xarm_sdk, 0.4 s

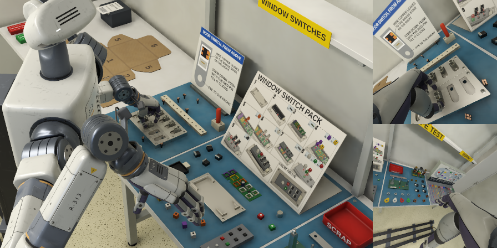R 349 -395 545, 0 0 -100, 100 0 0, 96, tips 15 -12 123, 21 106 124, 4 106 125, -13 107 122, -28 104 102. L 209 515 32, 1 0 -100, -76 -65 -1, 19, tips 15 -23 124, 15 -71 125, 7 -44 70, -10 -39 63, -22 -40 57. Base. Camera 423 -1174 1392, -4 78 -63, 100 5 0
right.set_servo_cartesian([349.5, -394.5, 545.5, -180.0, 0.0, 90.0])
right.set_gripper_position(850)
right.move_thumb(14.9, -12.0, 123.1)
right.move_index(21.1, 105.6, 124.2)
right.move_middle(3.9, 106.3, 125.3)
right.move_ring(-12.5, 106.7, 121.6)
right.move_little(-28.1, 104.4, 102.2)
left.set_servo_cartesian([209.3, 514.5, 32.2, -179.2, -0.4, -49.8])
left.set_gripper_position(167)
left.move_thumb(15.2, -23.5, 124.4)
left.move_index(15.5, -70.7, 125.3)
left.move_middle(6.6, -43.8, 69.9)
left.move_ring(-10.1, -39.5, 62.8)
left.move_little(-21.7, -39.5, 57.1)
base.move(0.0, 0.0, 0.0)

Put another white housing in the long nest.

left.set_servo_cartesian([209.3, 514.5, 43.1, -179.3, -0.4, -49.8])
left.set_gripper_position(163)
left.move_thumb(15.2, -23.8, 124.4)
left.move_index(15.4, -70.2, 125.3)
left.move_middle(6.6, -43.7, 73.9)
left.move_ring(-10.1, -39.4, 65.2)
left.move_little(-20.6, -38.8, 59.2)
base.move(-0.1, 0.1, 0.0)
